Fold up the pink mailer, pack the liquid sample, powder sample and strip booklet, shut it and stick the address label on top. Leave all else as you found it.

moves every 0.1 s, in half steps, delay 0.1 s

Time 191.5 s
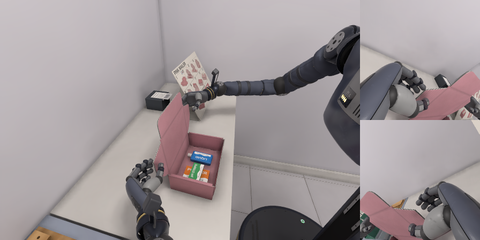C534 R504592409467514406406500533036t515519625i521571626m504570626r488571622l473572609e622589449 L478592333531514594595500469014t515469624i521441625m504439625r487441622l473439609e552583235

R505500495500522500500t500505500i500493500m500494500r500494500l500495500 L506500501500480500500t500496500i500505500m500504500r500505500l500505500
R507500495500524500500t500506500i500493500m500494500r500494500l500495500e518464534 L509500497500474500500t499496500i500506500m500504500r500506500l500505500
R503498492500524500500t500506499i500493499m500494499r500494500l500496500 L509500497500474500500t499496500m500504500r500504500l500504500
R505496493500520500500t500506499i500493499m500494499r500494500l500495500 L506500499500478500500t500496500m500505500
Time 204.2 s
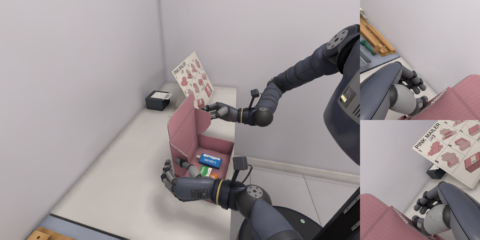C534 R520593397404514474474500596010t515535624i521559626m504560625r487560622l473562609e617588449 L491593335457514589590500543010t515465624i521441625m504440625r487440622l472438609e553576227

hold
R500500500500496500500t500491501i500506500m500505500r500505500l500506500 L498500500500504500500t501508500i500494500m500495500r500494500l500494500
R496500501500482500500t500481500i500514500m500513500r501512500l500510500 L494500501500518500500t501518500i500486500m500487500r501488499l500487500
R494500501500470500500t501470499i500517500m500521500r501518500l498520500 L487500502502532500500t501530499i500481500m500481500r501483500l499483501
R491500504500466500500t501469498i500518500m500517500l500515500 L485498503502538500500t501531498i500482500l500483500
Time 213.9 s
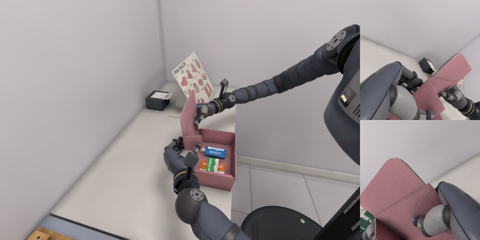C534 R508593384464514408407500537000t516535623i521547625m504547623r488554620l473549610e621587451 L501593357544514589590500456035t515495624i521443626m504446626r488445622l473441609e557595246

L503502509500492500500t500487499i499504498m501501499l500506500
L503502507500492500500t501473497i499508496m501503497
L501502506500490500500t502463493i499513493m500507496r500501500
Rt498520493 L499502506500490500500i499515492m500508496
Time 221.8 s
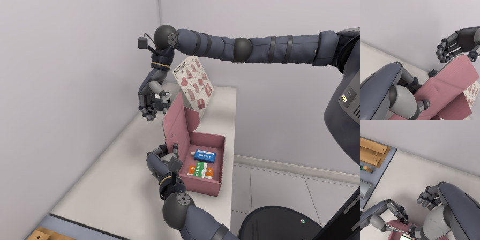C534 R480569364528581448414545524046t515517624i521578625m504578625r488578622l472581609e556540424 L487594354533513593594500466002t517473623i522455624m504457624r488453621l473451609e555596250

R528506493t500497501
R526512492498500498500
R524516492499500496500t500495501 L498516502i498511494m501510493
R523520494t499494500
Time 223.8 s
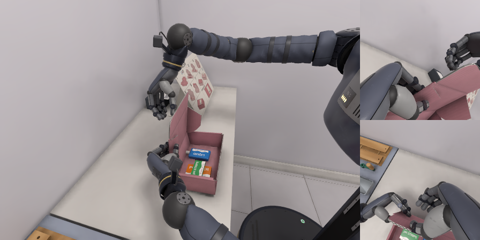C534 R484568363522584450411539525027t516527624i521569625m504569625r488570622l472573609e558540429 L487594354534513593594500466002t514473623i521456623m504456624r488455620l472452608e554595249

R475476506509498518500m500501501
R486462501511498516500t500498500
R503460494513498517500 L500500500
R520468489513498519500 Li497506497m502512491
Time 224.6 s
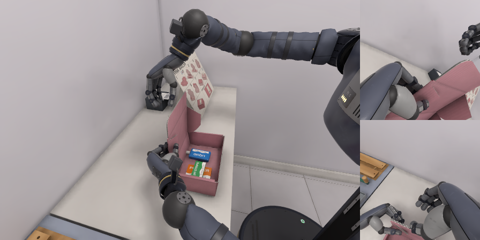C534 R486558361502593464405512527031t515524624i521569625m504570626r488570622l472573609e560534432 L487594354534514593594500466002t514473623i519455623m504456624r488455620l472452608e554595249

hold
R498502500
R500502498502500500500t500504500i500496500m500495499r500496500l500495500
R516508493504504511500i500495500m500494499r500495500
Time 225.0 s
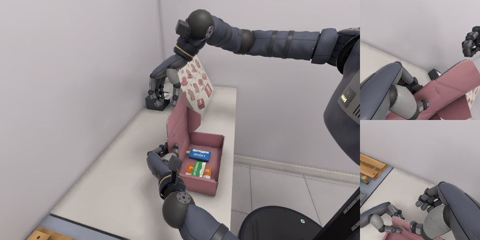C534 R487558361501593464404512527031t515524624i521569625m504570626r488570622l472572609e560533432 L487594354534514593594500466002t514473623i520456623m504456624r488455620l472452608e554595249

R527516487506508521500t500504500m500494500r500495500l501495500
R519528485505506517500t500504500i500495500m500495500r500495500l501495500
R505538485i500495500m500495500r500495500l500495500
R495540485t500503500i500495500m500495500r500495500l500495500
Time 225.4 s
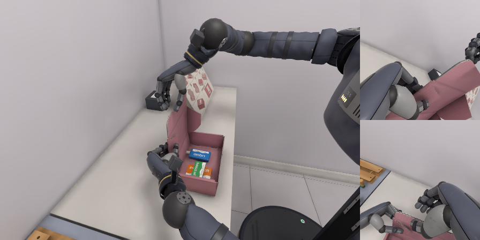C534 R490563359489594468405500531019t515529624i521563625m504562625r488563622l473565609e561537434 L488594354534514593594500466002t514473623i520456623m504456624r488455620l472452608e554595249

R494538487t500504500i500495500m500495500r500495500l500495500
R496530489i500495500m500495500r500495500l500495500
R497522493t500504500i500495500m500495500r500495500l500495500
R499512496t500504500i500495500m500495500r500494500l500495500
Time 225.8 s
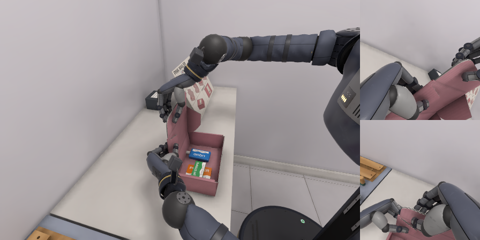C534 R489570356490594468405501531009t515533624i521557626m504556625r488557622l472559609e560541432 L487594354534514593594500466002t514473623i520456623m504456624r488455620l472452608e554595249

R498506498t500504500i500494500m500495500r500495500l500495500
Rt500503499i500498499m500500499r500494500l500494500
R500502500t501512496i500494497m500498498
Rt503523490i499490494m501496497r500496498
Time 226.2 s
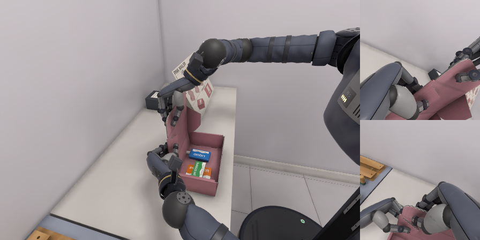C534 R489571356490594467405500531001t515535624i521551625m504552625r488551622l472552609e560541432 L487594354534514593594500466002t514473623i520456623m504456624r488455620l472452608e554595249

Rt504529486i499487493m501493497r501494497
Rl501498499
Ri500486494m500493497
Rt503527487
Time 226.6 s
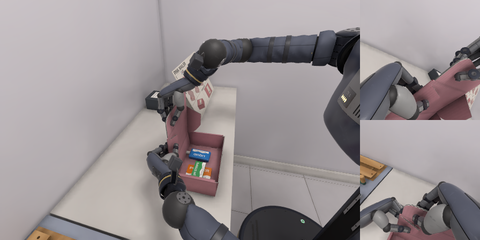C534 R489572356490594468405500531000t515538623i519550624m505551624r487551622l472551609e560541432 L487594354534514593594500466002t514473623i520456623m504456624r488455620l472452608e554595249

R500500502
hold
hold
R502498500503500509500 Lm502514490r500501500
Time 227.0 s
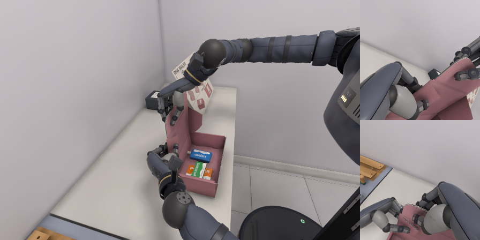C534 R489572356490594467405500531000t516538623i522550625m504551624r488550622l472550609e560541432 L487594354534514593594500466002t514473623i520456624m504456624r488455620l472452608e554595249

R504500499507500519500
R506500499510500526500
R506500499511502528500e505502507
R509502497510502532500
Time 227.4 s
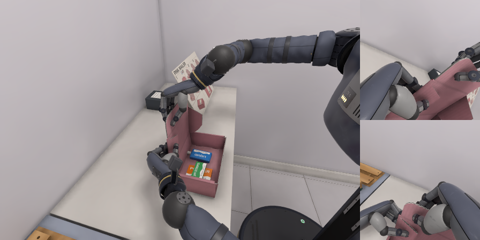C534 R489572356473593473406482530000t516539623i522551625m504550624r488549622l472550609e561542434 L487594354534514593594500466002t515473623i520456624m504456624r488455620l472452608e554595249

R511502498512500535500
R513504496512500535500t502526488i498484492m501493496
R513506496512500535500
R515508495512500533500e502518498
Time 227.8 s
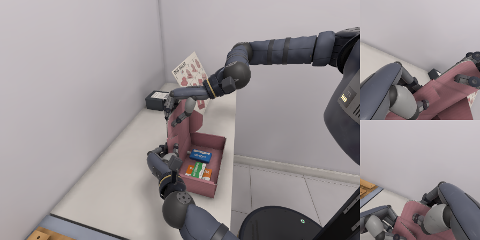C534 R491572355450584481415455527000t516539623i518552625m505550624r488549622l472550609e563546435 L488594354534514593594500466002t514473623i520456623m504456624r487454621l472452608e554595249

R515512497512502533500e499518492
R515516497512502535500e501526492 Lr501503499
R513518496512502535500e501528492
R513522498512502535500
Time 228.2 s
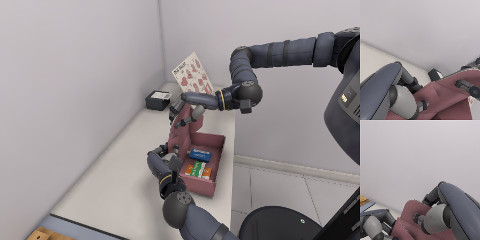C534 R494572354430570488429433522000t516540623i517552625m505550624r488549621l472551609e563551434 L488594354534514593594500466002t514473623i520456623m504455624r487454621l472452608e554595249

R513526498512502535500t501525489i503482492 L498500500500500500500
R511528498512502535500 Lr501505497
R506530499512502533500e501528486 L498500500
R502526500507502519500t501524489i502481491m500491495
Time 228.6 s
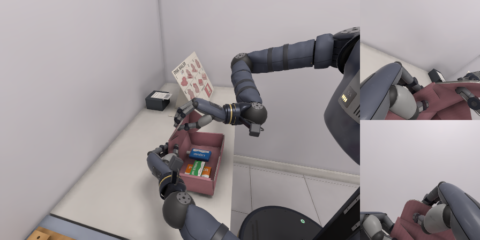C534 R497574353414550493450415515000t516541623i517553625m505551625r488549622l472551609e563556431 L487594355534514593594501466003t513473623i520456623m504455624r487453621l472451608e554595250

hold
hold
Rt500523490
R493516503502502500500
R496520501506502511500 L500498500
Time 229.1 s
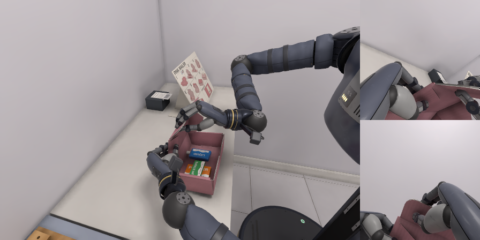C534 R497575353412547494453413514000t517541623i520553625m505551625r488549622l473551609e563557431 L487594355534514593594501466003t513473623i520456623m504455624r487453621l472451608e554595250

R500522500510502524500
R500524500512502533500t499522489l499498500e497522481 L500496500
R500524500514502533500e496520479 Lt504473490l499500500
R498526502514502533500e496520479 L500496500
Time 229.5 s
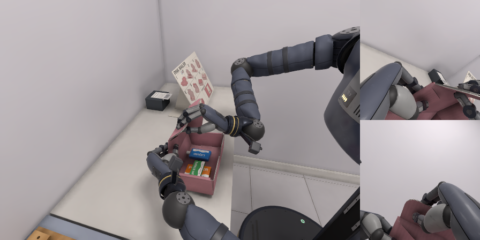C534 R498576353404529497471405507000t517541623i520553625m505551625r488550622l472551609e563561428 L487594355534514593594501466002t513473623i520456623m504455624r487453621l472451608e554595250

R496526501512502533500t498522490l501497499
R496528501512502533500e504534478 Ll501500500
R493530503511502528500e511542484
R493524503507502516500e510530490
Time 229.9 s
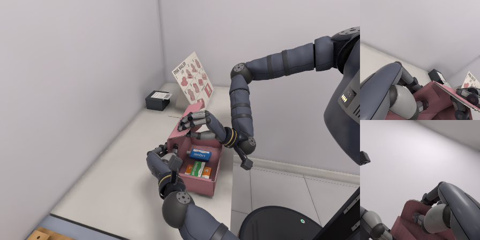C534 R499578353400504498496400498000t516541623i520553625m505551625r488550622l472551609e563567424 L487594355534514593594500466002t514473623i520456623m504455624r487454621l472451608e554595250

hold
hold
hold
hold
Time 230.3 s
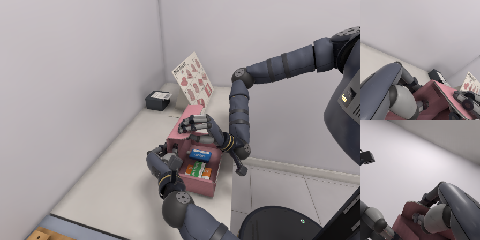C534 R498579353400499499501400496000t516540623i520552625m505551625r488550622l472550609e564568424 L487594355534514593594500466002t514473623i520455624m504455624r487454621l472451608e554595250

R495498503490502486500t499512495i500491496m500495497r500497499l501499500
R497486504482504474500t500501500i500500501m500499500r500499500l500501500
R495482505481504468500t500499500i500502500m500502500r500502500l500502500
R493484505484502465500t500498500i499503500m500503500r500503500l500502500
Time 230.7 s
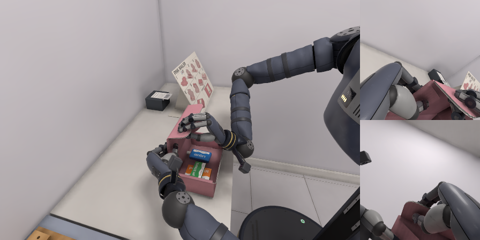C534 R498577353401511499489401503000t516539623i521554626m505552625r487551623l472552610e565567426 L487593355534514593594500466002t514473623i520456623m504455624r487454621l472451608e554595249

R493482507486502463500t500497499i500504499m500503499r500504500l500502500e501480518
R495480507488502463500t499491500i500510499m500508500r501506498l499512500e499476518
R501476504488500465500t499483501i500517500m500512500r501518500l501521499e501478518
R505472505486500465500t499480501i500520500m499516500r500520500l502527498e501476518
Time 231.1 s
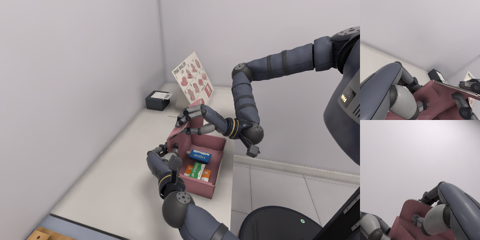C534 R498574354407537498463408513012t516533623i521561625m505559625r488557621l471560610e565563430 L487593355534514593594500466002t514473623i520456623m504455624r487454621l472451608e554595249

R511466506486500465500t499486501m499514500r500514500l501516499e501474518
R513462508488500465500m499512501r500510499l500507500e499472516
R513460508488500465500e498470514
R511460508488500465500t500499500e498470514
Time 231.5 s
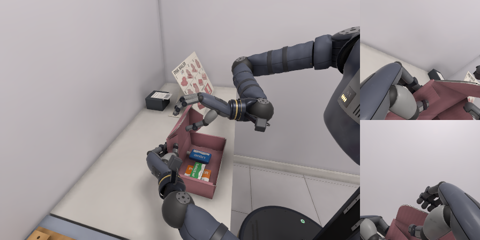C534 R500568355420559493441422522046t515516624i521578625m504576625r488576621l473581609e565557434 L487593354534514593594500466002t514473623i520456623m504456624r487455620l472451608e554595249

R494458509486498467500e498468512
R474458512486498467500e496464511
R463466514484498467500e496464509
R458474517484498467500
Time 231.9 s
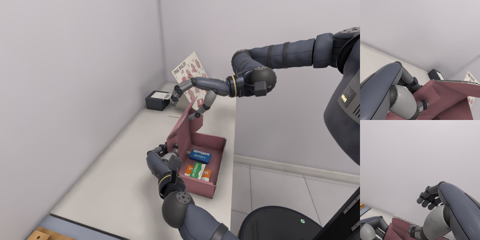C534 R498560357437576485423442528048t515515624i521578625m504578625r488579621l473581609e564549436 L487593355534514593594500466002t514473623i520456623m504456624r487455620l472451608e554595249

R456490517484498467500
R460504517484498467500
R467520514483498469500
R476530510483498469500
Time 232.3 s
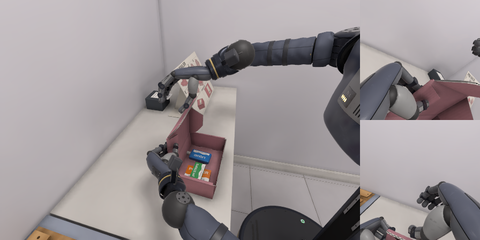C534 R490559360459587474411468532048t515515624i521578625m504578625r488579621l473581609e564547437 L487593354534514593594500466002t514473623i520456623m504456624r487455620l472451608e554595249

R482534507482500466500
R489530506483500469500
R495518503491500482500e498500498
R500504502497500495500e500494502
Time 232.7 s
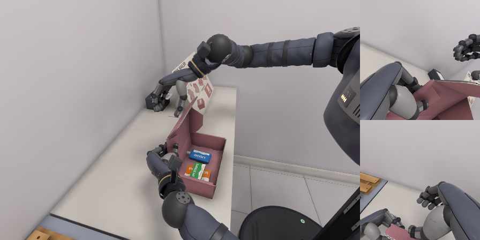C534 R487566361480590462406493534048t515515624i521578625m504578625r488579621l473581609e563548435 L487593354534514593594500466002t514473623i520456623m504456624r487455620l472451608e554595249

hold
R500500500500500500500
L500498500
R502502498500500498500
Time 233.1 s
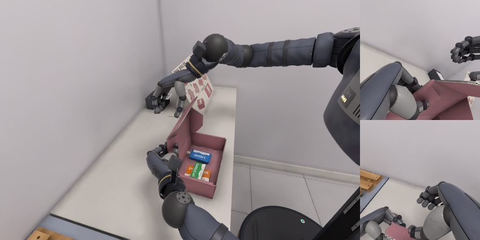C534 R487566361480590462406494534048t515515624i521578625m504578625r488579621l473581609e563548436 L487593355534514593594500466002t514473623i520456623m504456624r487455620l472451608e554595249

R511506498496502489500
R517512495491502480500
R519520495492502476500 L500498500
R517524497492500476500
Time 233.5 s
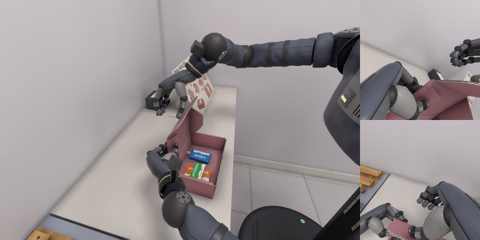C534 R490568360489590459407505535048t515516624i521578625m504578625r488579621l473581609e563549435 L487593355534514593594500466002t514473623i520456623m504456624r487455620l472451608e554595249

R516528499492500478500
R514530501492500478500
R513532504493500481500 L500496500
R511532504493500482500
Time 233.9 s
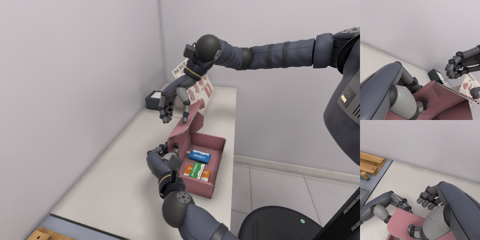C534 R494574360504588453409522535047t517516624i521578625m504578625r488579621l473581609e563551434 L487593355534514593594500466003t514473623i520456623m504456624r487454621l472451608e554595249

R507532505495500483500t497499500
R505534507495500483500t496499500
R503534509495500485500t494500500
R502532511496500487500 Lt505471490i500507497l501500500
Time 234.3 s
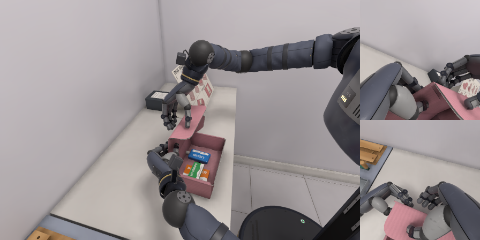C534 R496580361515584449413536533050t518514624i521578625m504578625r488579621l473581609e564554434 L488593355534514593594501466003t513474623i520457623m504456624r487454621l472451609e554595249

R500530510498500489500t493502500
R498528510497498491500t493503500
R496526511499498496500t493504500 Li499505498l499500500
R496522511500500498500t493505500
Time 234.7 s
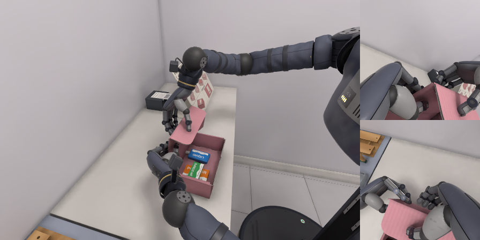C534 R496585362522581446416544532052t517511625i521578625m504578625r488579621l473581609e564557433 L488593355534514593594501466003t513474623i521457623m504456624r487454621l473451609e554595249

R499506508503500507500t493507499e506494511
R504490503507500518500t493508499e509492516
R506480501510500522500 Lt506472490i500507497l501500500
R508478499509500520500t496506499 L500500498
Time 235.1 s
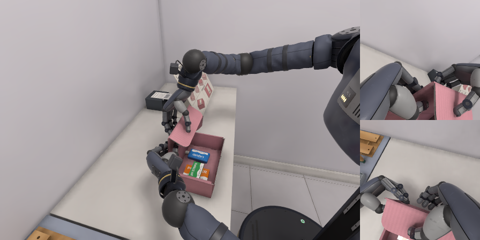C534 R496585363517584448413538533049t513515625i521578625m504578625r488579621l473581609e566555436 L487593355534514593594501466003t514473623i520456623m504456624r487454621l472451609e554594249

R504472501
R500468502502500502500t498504499 Li498503499r501503498
R495472503496500491500
R493482503493500481500t500502500
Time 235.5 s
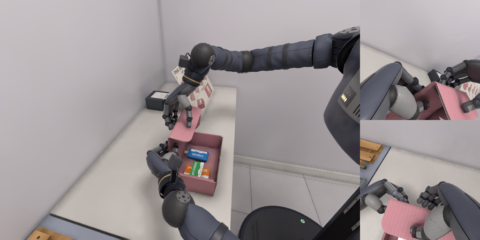C534 R496579363512586450412532534046t511518624i521578625m504578625r488579621l473581609e565553436 L487593355534514593594500466003t515474623i521456623m504456623r488455620l473451609e554594249

R491486503492500476500t501501500 Li499507497
R492488501492500478500t502500500
R496492501494500487500t502499500
Rt502498500
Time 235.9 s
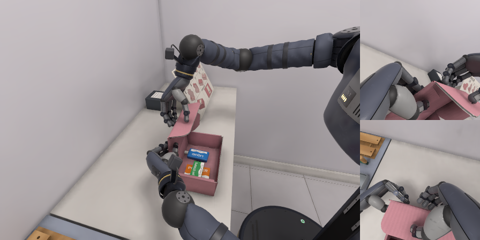C534 R495576364526579445418548531045t512519624i521578625m504578625r488579621l473581609e562551432 L487593354534514593594500466002t515473623i521456623m504456623r488455620l473451609e554594249

Rt502498501
Rt502498501
R500500500500498500500t502498501 L502500498t503478494i499505498m501511493r500501499
R502502498500492502500 L511506496500498500500t501492499i500502500m500504498r500501500e505496485
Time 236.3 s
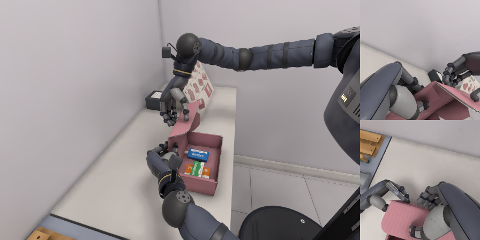C534 R495576364527579445419549531047t515516625i521578625m504578625r488579621l473581609e562551432 L487593354534514593594500466002t515473623i521456623m504456623r488455620l473451609e554594249

R504502499501486504500 L519510493500496500500t500501500i500499500m500499500r500499500l500499500e512498478
R504502501502490502500 L518508489t500502500i500498501m500498500r500498500l500498500e516502480
Rt499500499 L511506482498498498500t500502499i500496501m501497499r500496500l500496500e513500484
L502504476t500502499i501492503m500496500r500496500l500495500e513498482
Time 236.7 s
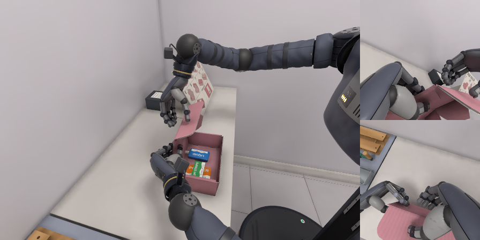C534 R496576364529580447416548526048t516515625i521578625m504578625r488579621l473581609e562551432 L490594353532514594595500468007t515477624i520456623m504454624r487453620l473449609e557594245

L501504472500496500500t500508500i501477502m499480501r498482501l499486501
L500502467500496500500t501516500i501467501m500468501r498467501l499480501
L498500463500496500500t501518500i500476500m500477500r501477500l499478501
L491498458t500511500i500485499m501486500r502488500
